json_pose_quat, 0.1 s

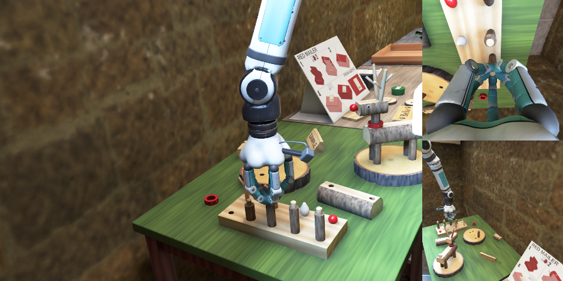R 444 194 101, 0 0 -100, 84 55 0, 7, tips 0 -12 146, 12 -4 145, 7 9 145, -7 9 145, -11 -4 145. Base. Camera 33 832 544, 61 -70 -36, -78 -61 -13
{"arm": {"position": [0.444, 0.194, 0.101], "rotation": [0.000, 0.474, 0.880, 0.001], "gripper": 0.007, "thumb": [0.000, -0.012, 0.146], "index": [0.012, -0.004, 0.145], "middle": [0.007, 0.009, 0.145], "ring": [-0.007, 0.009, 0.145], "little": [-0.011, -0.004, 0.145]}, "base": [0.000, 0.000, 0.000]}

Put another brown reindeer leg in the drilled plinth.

{"arm": {"position": [0.444, 0.194, 0.100], "gripper": 0.000, "thumb": [0.000, -0.005, 0.142], "index": [0.003, -0.001, 0.140], "middle": [0.001, 0.001, 0.139], "ring": [-0.002, 0.002, 0.140], "little": [-0.002, -0.001, 0.140]}}
